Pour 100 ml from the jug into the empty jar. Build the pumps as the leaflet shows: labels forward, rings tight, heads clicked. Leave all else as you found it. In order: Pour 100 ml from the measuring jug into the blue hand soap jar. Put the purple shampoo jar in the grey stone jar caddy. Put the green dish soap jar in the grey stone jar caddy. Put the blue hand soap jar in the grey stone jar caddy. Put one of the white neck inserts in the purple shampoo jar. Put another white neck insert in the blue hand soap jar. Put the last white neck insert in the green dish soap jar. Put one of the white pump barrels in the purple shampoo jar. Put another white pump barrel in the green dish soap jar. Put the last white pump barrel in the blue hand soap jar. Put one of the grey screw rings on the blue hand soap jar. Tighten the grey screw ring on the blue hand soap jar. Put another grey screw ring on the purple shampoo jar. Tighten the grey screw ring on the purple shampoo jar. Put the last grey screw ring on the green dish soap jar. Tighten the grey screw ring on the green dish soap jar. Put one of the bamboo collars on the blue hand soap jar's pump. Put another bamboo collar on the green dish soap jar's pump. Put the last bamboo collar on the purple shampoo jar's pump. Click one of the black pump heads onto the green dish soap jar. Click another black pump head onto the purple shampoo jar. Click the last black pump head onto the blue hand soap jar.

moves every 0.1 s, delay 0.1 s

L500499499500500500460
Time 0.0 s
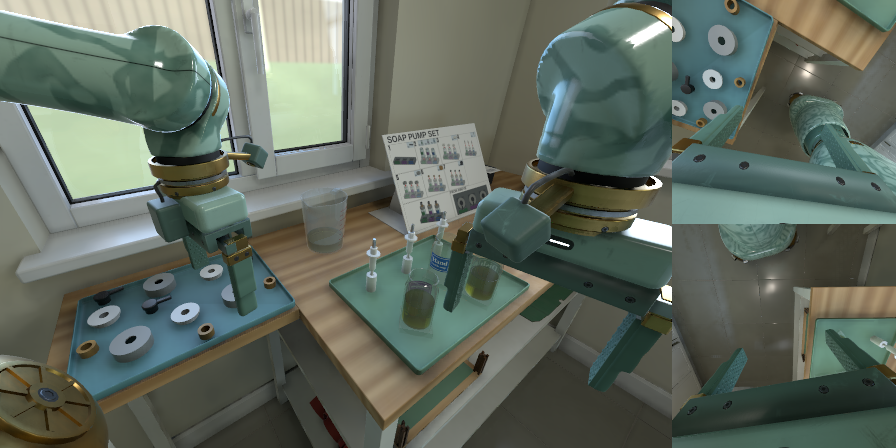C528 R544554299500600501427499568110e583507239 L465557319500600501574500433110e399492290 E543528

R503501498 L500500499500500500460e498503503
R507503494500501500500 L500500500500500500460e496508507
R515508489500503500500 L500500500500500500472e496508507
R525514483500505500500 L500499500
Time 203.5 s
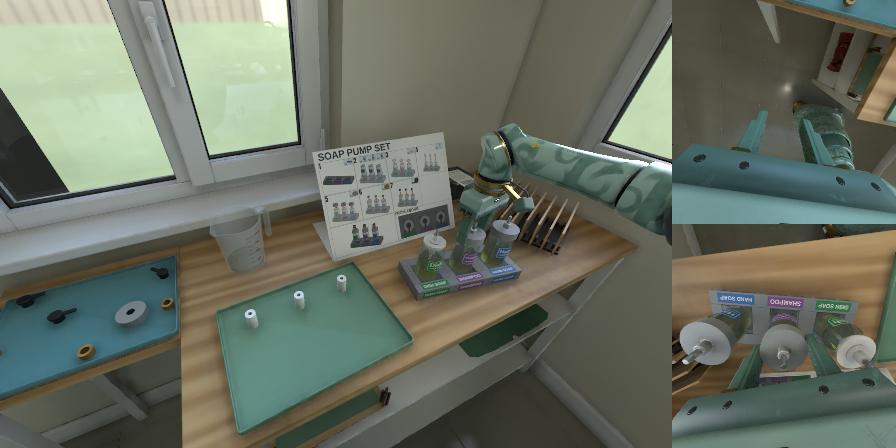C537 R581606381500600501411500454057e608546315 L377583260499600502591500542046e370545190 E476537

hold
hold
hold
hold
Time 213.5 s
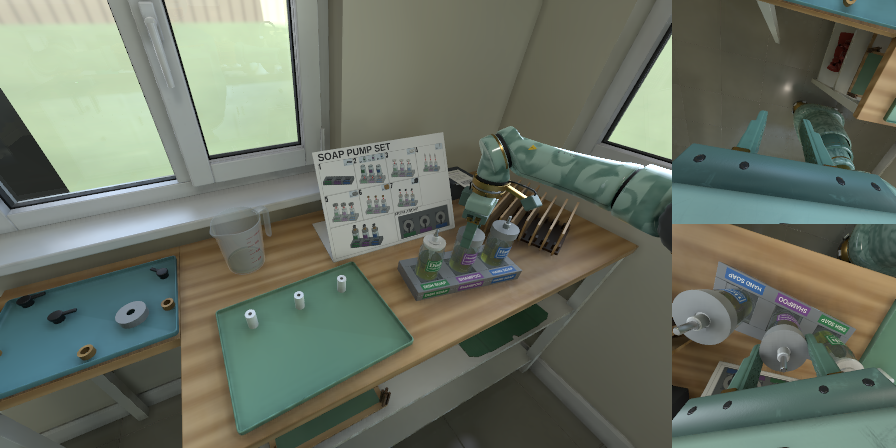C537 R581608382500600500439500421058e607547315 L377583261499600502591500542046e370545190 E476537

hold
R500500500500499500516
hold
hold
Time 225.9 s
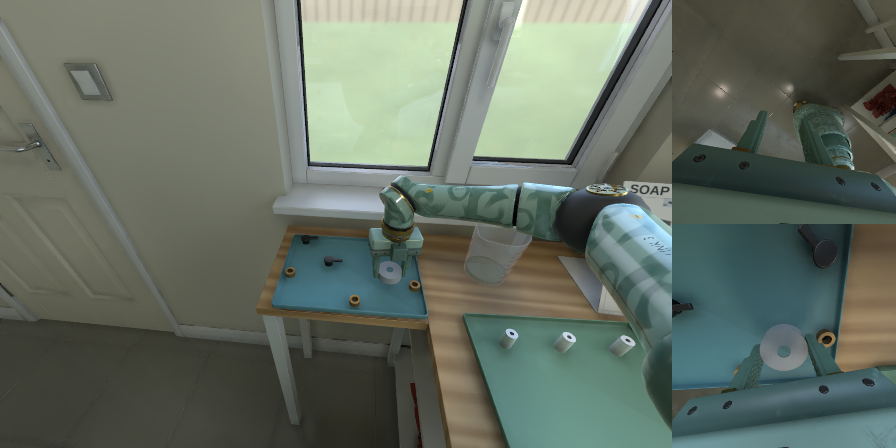C537 R534629372500600500600500507058e587553327 L377584261499600502591500542046e370545190 E476537

R528466520500454500500
R531466523500451500500
R532467524500450499500
R533467524500450499500
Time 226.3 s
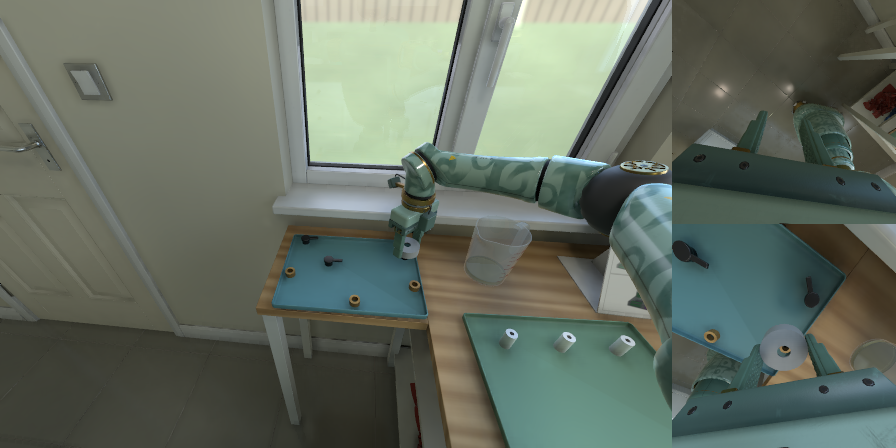C537 R546613381499600500571500570058e590545326 L377583261499600502591500542046e370545190 E476537

R532469523500451500500
R530471522500454500500
R526474520500459499500
R522477516501466499500
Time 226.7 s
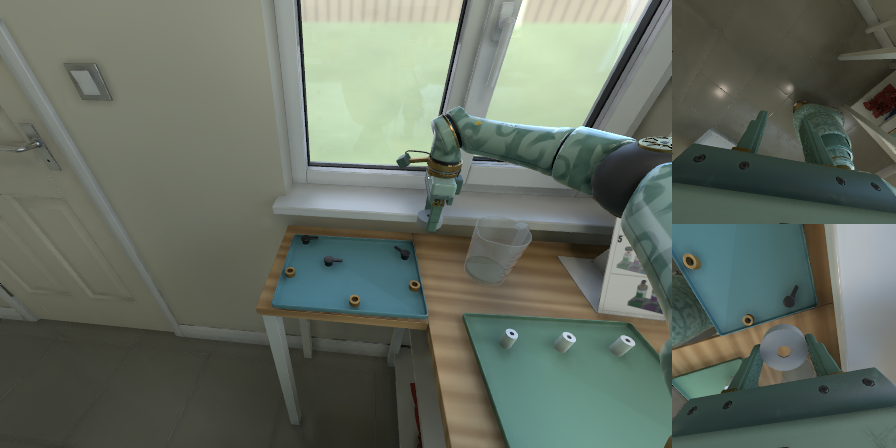C537 R559600391500600500508500600058e589538326 L377583261499600502591500542046e370545190 E476537

R517482512501474500500
R512488508500482500500
R507493505500489499500
R503497503500494499500
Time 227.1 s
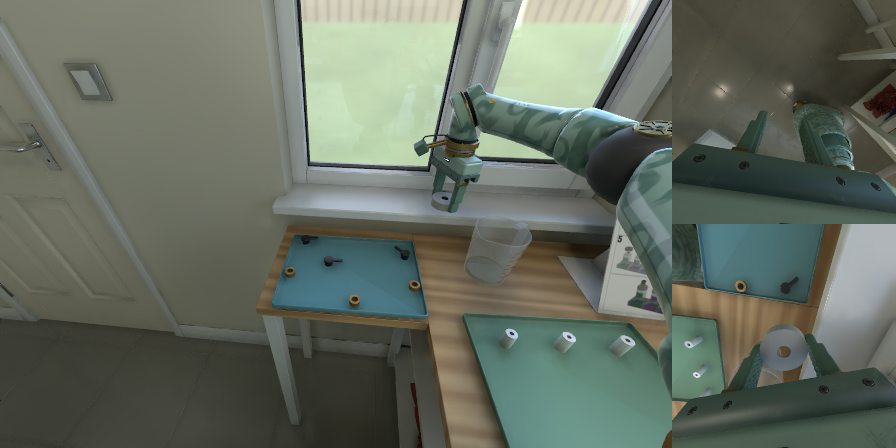C537 R566593396500600500471500596058e586534327 L377583261499600502591500542046e370545190 E476537

R501499501500498500500
R500500499
hold
hold
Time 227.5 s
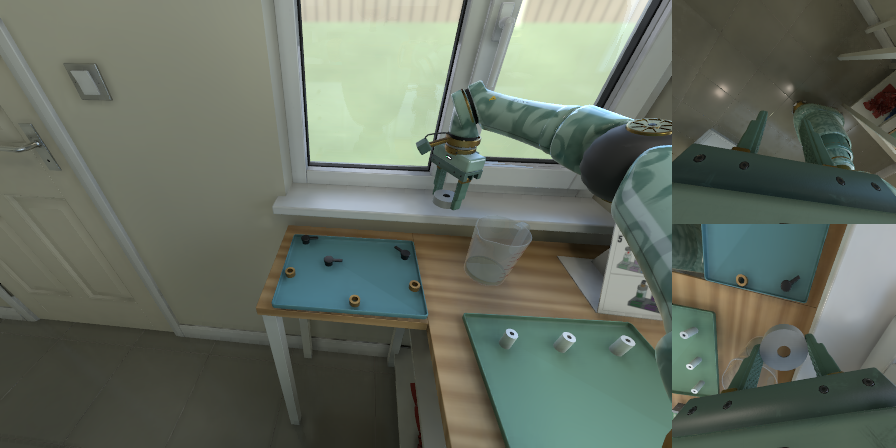C537 R568592397500600500464500593058e585534328 L377583261499600502591500542046e370545190 E476537

hold
hold
hold
B497498496
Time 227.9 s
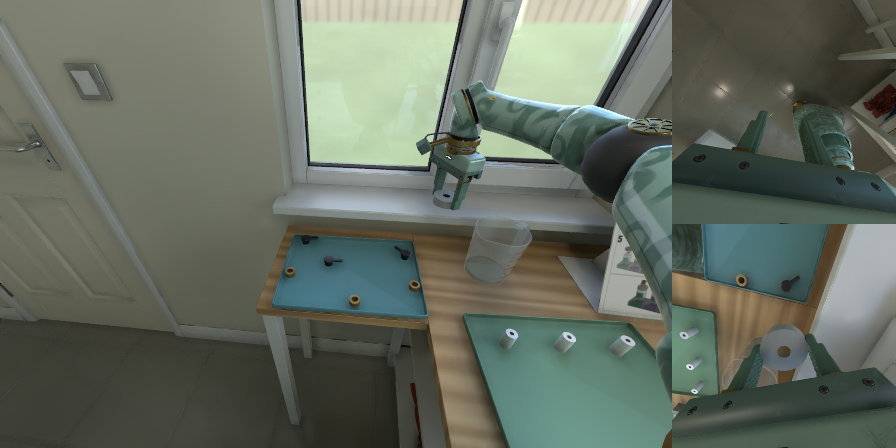C537 R567592397500600500464500593058e585534327 L377583261499600502591500542046e370545190 E476537

B491493486
B483487473
B476481460
B469477449
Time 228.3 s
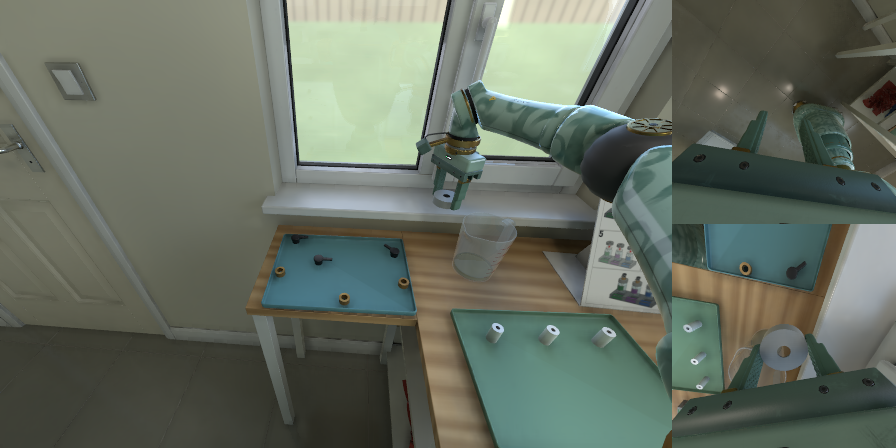C537 R568591397501600500464500593058e589534326 L377584261500600502591500542046e372545191 E476537

B463473441
B459471436
B458470433
B457469432
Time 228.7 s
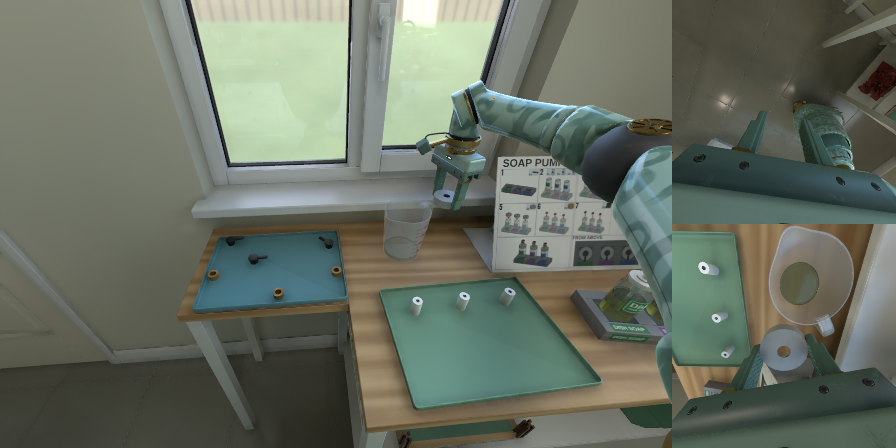C537 R568592397500600500464500593058e585534327 L377584261500600501591500542046e370545190 E476537

B458470433
B461472438
B467476446
B472479455
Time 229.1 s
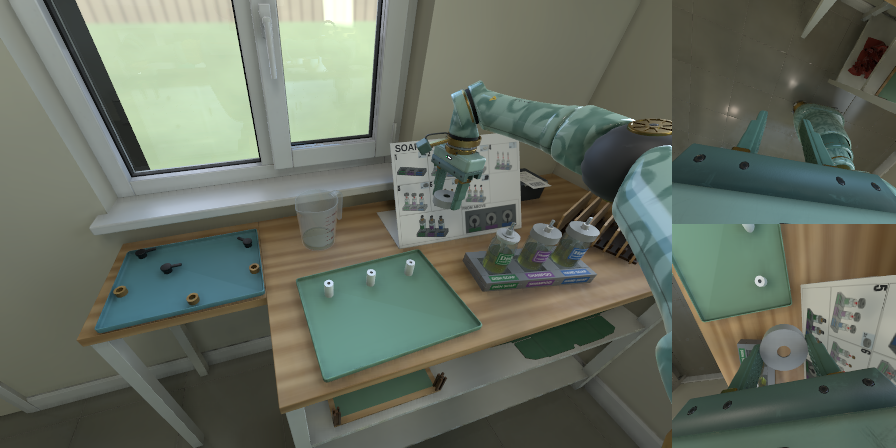C537 R567592397500600500464500593058e585534327 L377583261499600501591500542046e369545190 E476537

B480484467
B487490479
hold
hold
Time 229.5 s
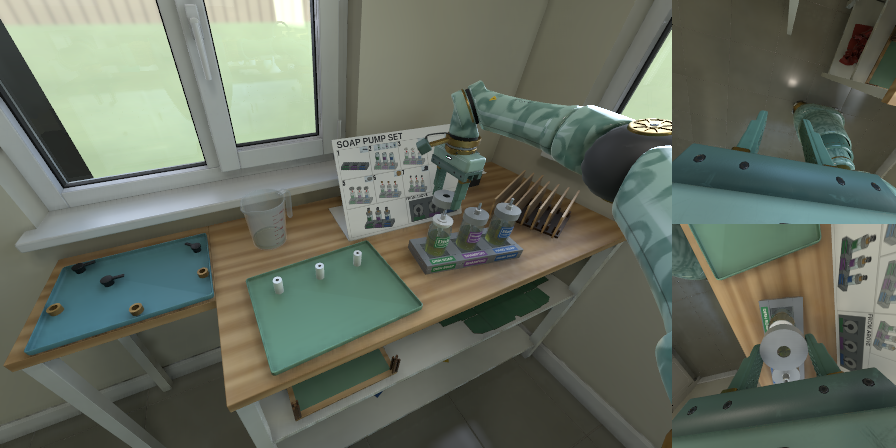C537 R567592397500600500464500593058e585534328 L377583261499600502591500542046e369545190 E476537

hold
hold
hold
hold
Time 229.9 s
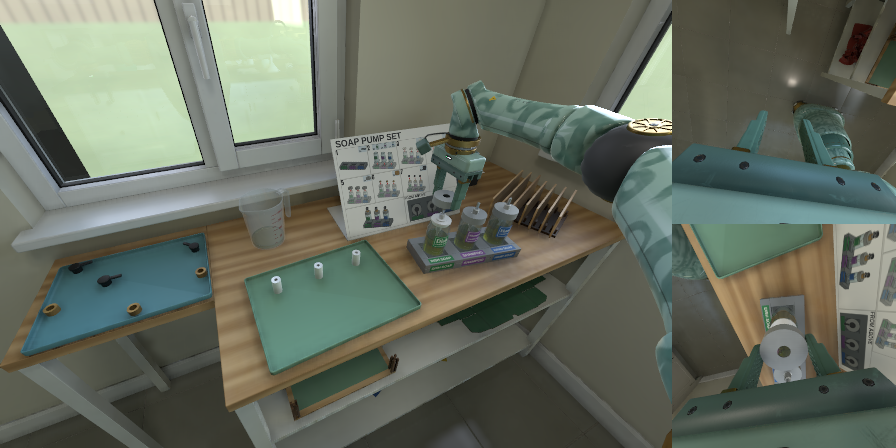C537 R568592397500600500464500593058e585534327 L377584261499600502591500542046e370545190 E476537

hold
hold
hold
hold
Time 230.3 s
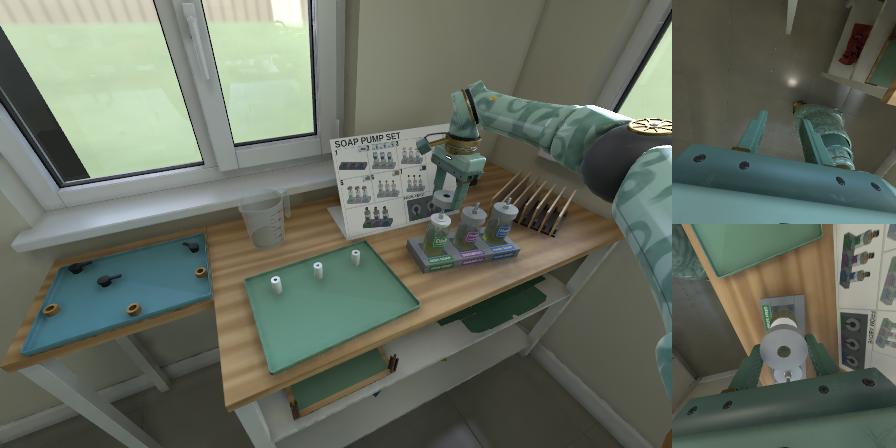C537 R568592397500600500464500593058e585534327 L377584261499600502591500542046e370545190 E476537

hold
hold
hold
hold
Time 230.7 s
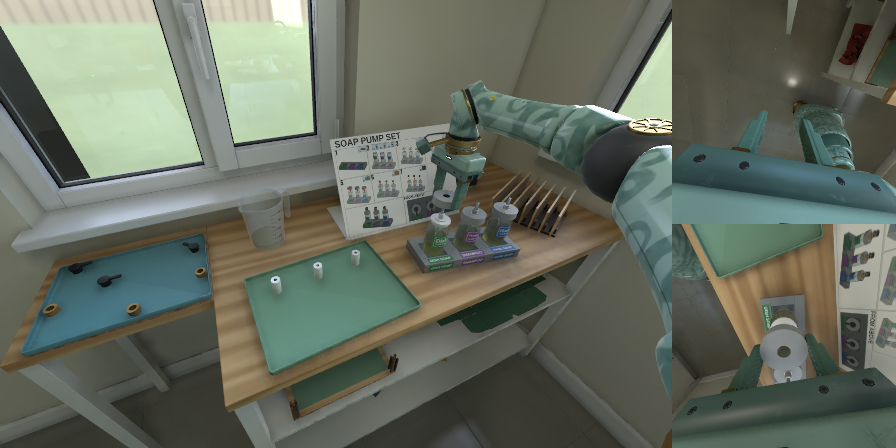C537 R567592397500600500464500593058e585534327 L377584261499600502591500542046e370545190 E476537

hold
hold
hold
hold
